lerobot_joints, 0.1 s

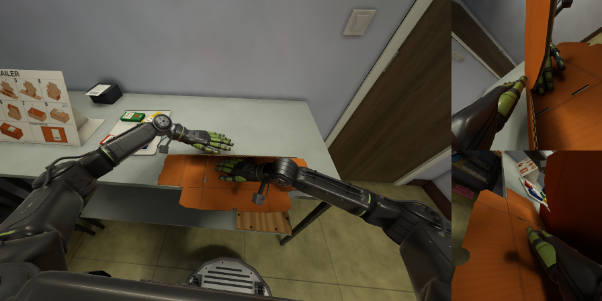R joints 50 37 -74 111 48 -48 12, 419 -6 794, 7 12 -99, 49 86 14, 30, tips 56 104 74, 26 143 97, 5 155 100, -18 144 98, -40 124 84. L joints 56 39 -63 73 116 -59 -71, 527 122 823, 3 -31 -95, -13 94 -31, 28, tips 56 -104 73, 26 -141 100, 5 -153 102, -18 -145 98, -40 -124 84. Torso joints 384. Base. Head 6 49. Camera 99 8 1351, 66 7 -75, 10 -99 0
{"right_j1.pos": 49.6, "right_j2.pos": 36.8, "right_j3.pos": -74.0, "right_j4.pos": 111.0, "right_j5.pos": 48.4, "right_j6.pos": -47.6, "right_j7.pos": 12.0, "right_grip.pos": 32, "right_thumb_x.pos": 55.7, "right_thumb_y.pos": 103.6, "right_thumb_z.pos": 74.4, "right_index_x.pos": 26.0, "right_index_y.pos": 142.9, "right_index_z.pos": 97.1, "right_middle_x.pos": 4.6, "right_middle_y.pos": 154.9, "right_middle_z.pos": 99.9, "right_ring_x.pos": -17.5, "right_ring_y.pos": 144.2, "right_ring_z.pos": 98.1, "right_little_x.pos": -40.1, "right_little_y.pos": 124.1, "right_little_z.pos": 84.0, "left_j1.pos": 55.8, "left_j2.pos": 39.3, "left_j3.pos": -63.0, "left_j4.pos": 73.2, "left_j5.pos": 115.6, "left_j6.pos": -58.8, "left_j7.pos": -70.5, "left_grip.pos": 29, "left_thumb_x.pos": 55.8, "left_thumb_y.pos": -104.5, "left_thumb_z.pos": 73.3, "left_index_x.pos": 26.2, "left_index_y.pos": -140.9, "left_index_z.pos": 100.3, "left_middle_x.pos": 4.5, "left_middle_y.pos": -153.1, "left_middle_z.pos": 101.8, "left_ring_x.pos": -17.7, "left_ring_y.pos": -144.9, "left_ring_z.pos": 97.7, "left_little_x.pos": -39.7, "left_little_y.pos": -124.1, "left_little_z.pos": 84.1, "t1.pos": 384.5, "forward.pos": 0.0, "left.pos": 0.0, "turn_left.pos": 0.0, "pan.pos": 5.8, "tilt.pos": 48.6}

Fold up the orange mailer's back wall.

{"right_j1.pos": 50.3, "right_j2.pos": 36.0, "right_j3.pos": -74.6, "right_j4.pos": 109.7, "right_j5.pos": 49.5, "right_j6.pos": -49.9, "right_j7.pos": 12.2, "right_grip.pos": 16, "right_thumb_x.pos": 55.8, "right_thumb_y.pos": 104.2, "right_thumb_z.pos": 74.5, "right_index_x.pos": 26.0, "right_index_y.pos": 140.9, "right_index_z.pos": 99.1, "right_middle_x.pos": 2.6, "right_middle_y.pos": 146.8, "right_middle_z.pos": 108.8, "right_ring_x.pos": -19.3, "right_ring_y.pos": 141.3, "right_ring_z.pos": 101.0, "right_little_x.pos": -40.1, "right_little_y.pos": 124.4, "right_little_z.pos": 83.9, "left_j1.pos": 58.0, "left_j2.pos": 35.9, "left_j3.pos": -62.2, "left_j4.pos": 66.8, "left_j5.pos": 115.3, "left_j6.pos": -60.5, "left_j7.pos": -71.7, "left_grip.pos": 31, "left_thumb_x.pos": 60.5, "left_thumb_y.pos": -101.9, "left_thumb_z.pos": 74.3, "left_index_x.pos": 26.6, "left_index_y.pos": -143.6, "left_index_z.pos": 96.3, "left_middle_x.pos": 4.6, "left_middle_y.pos": -152.8, "left_middle_z.pos": 102.3, "left_ring_x.pos": -17.7, "left_ring_y.pos": -144.9, "left_ring_z.pos": 98.0, "left_little_x.pos": -39.8, "left_little_y.pos": -123.6, "left_little_z.pos": 84.7, "t1.pos": 384.3, "forward.pos": 0.0, "left.pos": 0.0, "turn_left.pos": 0.0, "pan.pos": 5.8, "tilt.pos": 48.6}
